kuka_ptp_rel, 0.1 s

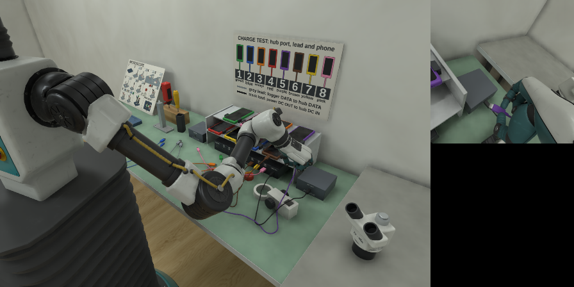R joints 9 46 90 9 -84 89, 439 -594 890, 21 1 -98, 8 -100 0, 2, tips 17 34 106, 18 57 108, 7 45 62, -10 43 55, -22 42 50. Torso joints 359. Base. Camera -323 -632 1442, 78 35 -52, 39 -92 -4

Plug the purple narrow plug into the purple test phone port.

PTP_REL {A1 4.34, A2 -4.24, A3 -2.56, A4 -5.08, A5 -3.04, A6 0.35}
GRIP(0.0)
